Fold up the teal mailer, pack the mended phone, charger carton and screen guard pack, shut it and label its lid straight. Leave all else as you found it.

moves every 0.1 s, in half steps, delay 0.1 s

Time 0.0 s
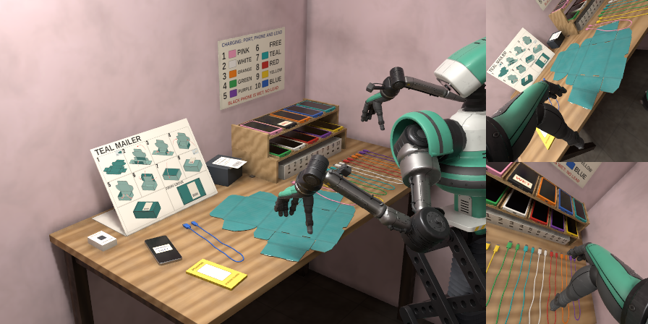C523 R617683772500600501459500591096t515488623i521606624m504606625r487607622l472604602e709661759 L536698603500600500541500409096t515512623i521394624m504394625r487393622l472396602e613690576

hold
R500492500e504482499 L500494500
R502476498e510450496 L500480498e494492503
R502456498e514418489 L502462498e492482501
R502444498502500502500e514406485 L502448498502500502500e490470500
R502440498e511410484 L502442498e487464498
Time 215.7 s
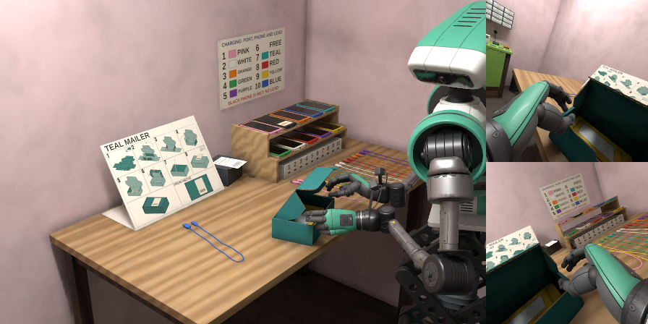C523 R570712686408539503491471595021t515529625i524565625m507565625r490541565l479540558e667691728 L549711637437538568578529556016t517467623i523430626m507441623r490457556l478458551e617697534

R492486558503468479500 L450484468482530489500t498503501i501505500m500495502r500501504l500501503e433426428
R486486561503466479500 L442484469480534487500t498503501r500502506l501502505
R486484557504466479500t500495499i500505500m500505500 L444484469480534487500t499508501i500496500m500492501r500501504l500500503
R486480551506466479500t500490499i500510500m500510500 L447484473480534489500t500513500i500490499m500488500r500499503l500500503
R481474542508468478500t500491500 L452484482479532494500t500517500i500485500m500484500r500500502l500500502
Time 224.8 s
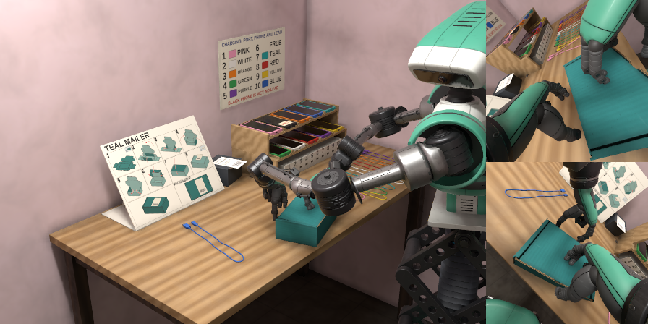C523 R557716661511599494411512543059t515510625i524586625m506582625r490540566l478539560e618668727 L525721670507600497467500406075t516498625i524408626m507408625r490460566l479460559e554664578

R504464499499498496500i500495501m500501501 L464426494
R500442500i499500501 L462400480
R499440508502500500500t500502500i499497500m500497500 L474404466
R490456538506504509500t500508500i500494500m500492500 L487436472
R479478577511506516500t500511500m500488500 L496474489
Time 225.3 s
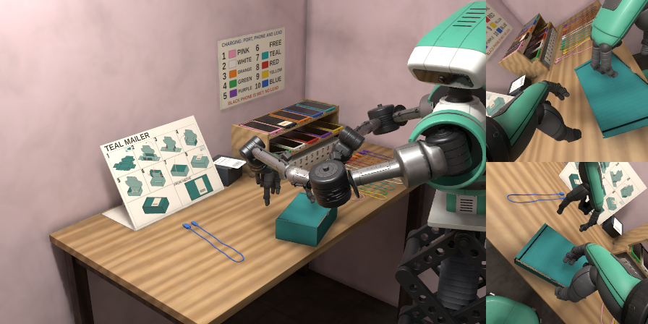C523 R557706662512599495411513543054t515511625i524579626m506582626r490540566l479539560e618664729 L518703665505600497466499406075t516498625i524408626m507408625r490460566l479460559e551656576

R473492602514508522500t500510500i500494500m500495500e547478551
R470494607514508522500t500504500m500495500e551478548
R471494604514508524500t500501499i500497499m500498499e552480542
R471494602514508524500t501508498i499494498m500493498r500500498l500500499e553484538
R473496600514510524500t500501500i500500499m500499500r500501500l501500500
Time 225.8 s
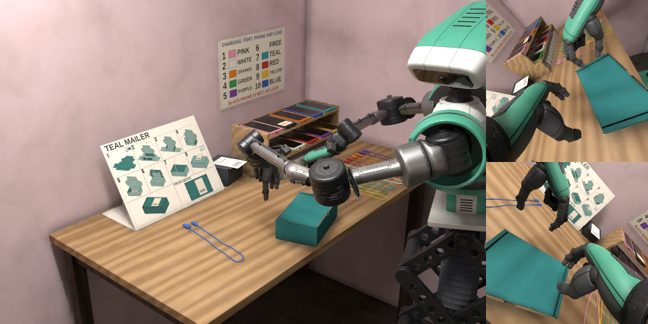C523 R550703687493600506413491549035t515522624i524570625m506572625r490540566l478539560e630659740 L517701665506600496466498406075t516498625i524408626m507408625r490460566l479460559e551656576

R471494602514510524500i500501501r500500501
R471494602514510524500r500500501l500500501
R471496604514508524500
R471496602514508524500e540490518
R471494602516508524500e535490514
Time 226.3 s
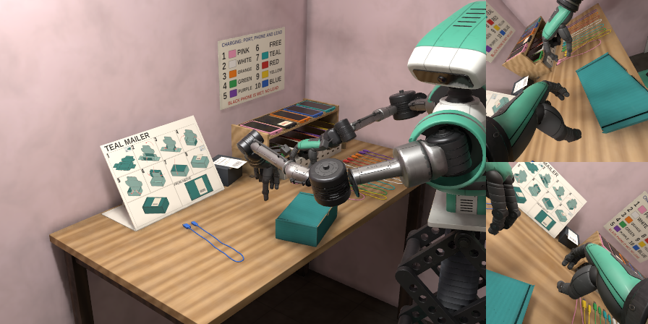C523 R542702714475595519421468553033t515523625i524571626m506571625r490540566l478539560e642657746 L517702665506600496466498406075t516498625i524408626m507408625r490460566l479460559e551656576

R471494602514508524500e528494509
R471496602514508524500e526500508
R471496604514510524500e519502505
R474496596514508522500e513504502
R482498562509506515500
